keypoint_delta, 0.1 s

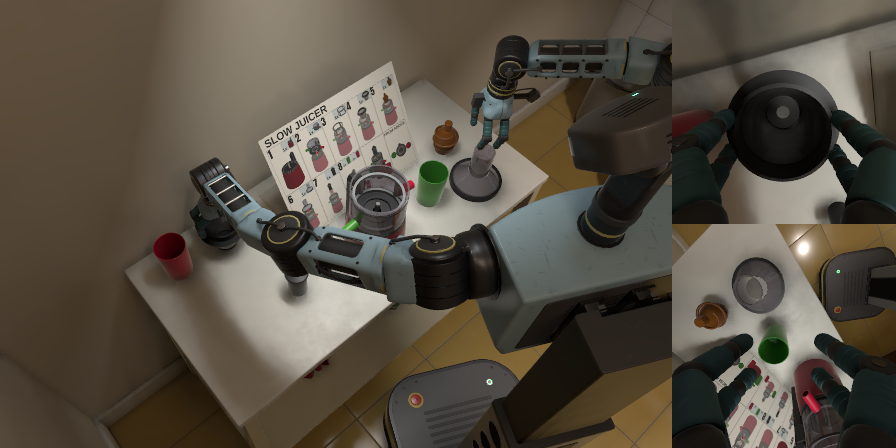R 352 1049 906, -2 100 -1, 10 -1 -100, 55, tips 19 -35 131, 19 35 131, -19 35 131, -19 -35 131. L -273 1236 783, -7 99 14, 90 0 43, 85, tips 19 50 131, 19 -52 131, -19 -52 131, -19 50 132. Base. Camera 1337, 1 85 53, 100 -1 0

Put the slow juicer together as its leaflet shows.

R500500500500500504501500495t500500500i500500500m500500500r500500500 L502488500485499494513499508t500478499i500533498m500533498r500467497 B500500500
